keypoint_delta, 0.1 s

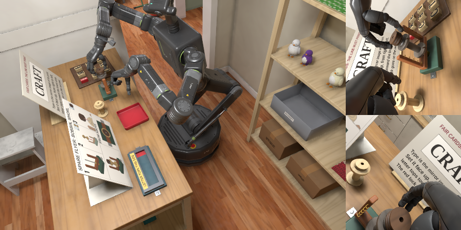R -484 859 1122, 1 100 0, -75 0 -66, 51, tips 16 14 124, 24 80 126, 6 79 126, -10 41 65, -22 40 58. L -348 876 976, -28 93 -24, 82 10 -56, 72, tips 15 12 123, 15 -106 124, 6 -44 74, -10 -40 66, -21 -39 60. Base. Camera 1852, -6 75 66, 100 8 0

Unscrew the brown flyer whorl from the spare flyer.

R501500499511500469488501535t499500500i500501500r500500500l501500501 L500500500496501502504502497t500500500i500500500m500500499r500500500l501500500 B500500500
